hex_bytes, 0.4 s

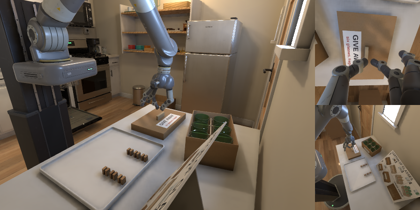R 21 321 804, -6 100 4, -86 -7 51, 6, tips 0 -10 175, 30 94 176, 0 19 178, -30 94 176. Base. Camera 421, 1 36 93, 100 -1 0

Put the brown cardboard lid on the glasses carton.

80C7F88B4800800800D5B80071F80080092C74B80085980180093374E800800800
